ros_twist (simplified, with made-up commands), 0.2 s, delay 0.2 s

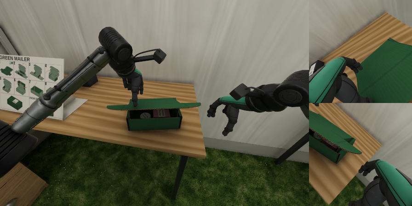R 505 -229 898, -3 13 -99, 99 11 -1, 75, tips 15 2 124, 24 92 126, 6 91 125, -10 40 66, -21 39 60. L 593 67 952, -5 0 -100, -100 6 5, 73, tips 15 -3 124, 24 -91 126, 6 -91 125, -10 -41 65, -22 -39 59. Base. Head 0 21. Camera 206 -1 1202, 81 0 -59, 0 -100 0

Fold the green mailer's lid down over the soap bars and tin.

right_twist: {linear: {x: 0.000, y: 0.000, z: 0.000}, angular: {x: 0.00, y: 0.00, z: 0.00}}
right_gripper: {position: 0.075}
right_thumb: {thumb_x: 0.000, thumb_y: 0.000, thumb_z: 0.000}
right_index: {index_x: 0.000, index_y: 0.000, index_z: 0.000}
right_middle: {middle_x: 0.000, middle_y: 0.000, middle_z: 0.000}
right_ring: {ring_x: 0.000, ring_y: 0.000, ring_z: 0.000}
right_little: {little_x: 0.000, little_y: 0.000, little_z: 0.000}
left_twist: {linear: {x: -0.035, y: 0.024, z: -0.117}, angular: {x: 0.00, y: -0.13, z: 0.00}}
left_gripper: {position: 0.075}
left_thumb: {thumb_x: 0.000, thumb_y: 0.000, thumb_z: 0.000}
left_index: {index_x: 0.000, index_y: 0.000, index_z: 0.000}
left_middle: {middle_x: 0.000, middle_y: 0.000, middle_z: 0.000}
left_ring: {ring_x: 0.000, ring_y: 0.000, ring_z: 0.000}
left_little: {little_x: 0.000, little_y: 0.000, little_z: 0.000}
cmd_vel: {linear: {x: 0.000, y: 0.000}, angular: {z: 0.00}}
head: {pan: 0.00, tilt: 0.00}
